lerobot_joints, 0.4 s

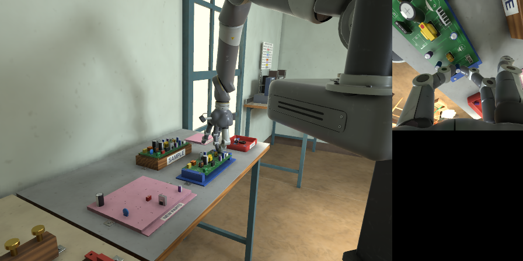R joints -20 63 -20 86 24 39 -34, 670 67 53, 5 1 -100, 99 12 5, 6, tips 0 -15 175, 30 103 174, 0 14 177, -30 94 176. Torso joints 917. Base. Camera -321 455 419, 93 -26 -26, -27 -96 1
{"j1.pos": -20.1, "j2.pos": 63.5, "j3.pos": -19.8, "j4.pos": 86.5, "j5.pos": 23.5, "j6.pos": 38.5, "j7.pos": -33.6, "grip.pos": 4, "thumb_x.pos": 0.0, "thumb_y.pos": -15.0, "thumb_z.pos": 174.9, "index_x.pos": 30.3, "index_y.pos": 102.5, "index_z.pos": 173.6, "middle_x.pos": 0.0, "middle_y.pos": 14.0, "middle_z.pos": 177.3, "ring_x.pos": -30.3, "ring_y.pos": 94.1, "ring_z.pos": 176.1, "t1.pos": 916.7, "forward.pos": 0.0, "left.pos": 0.0, "turn_left.pos": 0.0}

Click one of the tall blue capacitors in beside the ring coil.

{"j1.pos": -20.0, "j2.pos": 64.2, "j3.pos": -19.6, "j4.pos": 85.9, "j5.pos": 23.6, "j6.pos": 38.4, "j7.pos": -33.5, "grip.pos": 0, "thumb_x.pos": 0.0, "thumb_y.pos": 6.2, "thumb_z.pos": 164.8, "index_x.pos": 30.3, "index_y.pos": 108.6, "index_z.pos": 169.7, "middle_x.pos": 0.0, "middle_y.pos": -21.9, "middle_z.pos": 157.3, "ring_x.pos": -30.3, "ring_y.pos": 94.2, "ring_z.pos": 176.0, "t1.pos": 916.6, "forward.pos": 0.2, "left.pos": 0.0, "turn_left.pos": 0.0}
